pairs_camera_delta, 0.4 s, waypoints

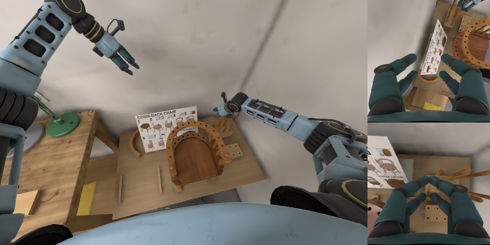R 219 -60 768, -12 14 98, 96 -22 15, 0, tips 19 -7 131, 19 8 131, -19 10 132, -19 -12 131. L -222 -239 514, 42 32 85, 49 71 -51, 42, tips 18 29 131, 19 -29 131, -19 -29 131, -19 29 131. Base. Head -8 54. Camera 895, 0 -58 -81

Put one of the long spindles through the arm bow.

R: position x=+0 y=-19 z=-25 rotation rx=+0.1 ry=-0.4 rz=+0.3 thumb thumb_x=+0 thumb_y=+2 thumb_z=-2 index index_x=+0 index_y=-4 index_z=-2 middle middle_x=+0 middle_y=-8 middle_z=-3 ring ring_x=+0 ring_y=+8 ring_z=-3 | L: position x=+0 y=+0 z=+0 rotation rx=-0.3 ry=-0.5 rz=+0.4 grip=+1 thumb thumb_x=+0 thumb_y=+1 thumb_z=+0 index index_x=+0 index_y=+0 index_z=+0 middle middle_x=+0 middle_y=-1 middle_z=+0 ring ring_x=+0 ring_y=+1 ring_z=-1 | base forward=+0 left=+0 turn_left=+0.0 | head pan=+0.5 tilt=+0.1
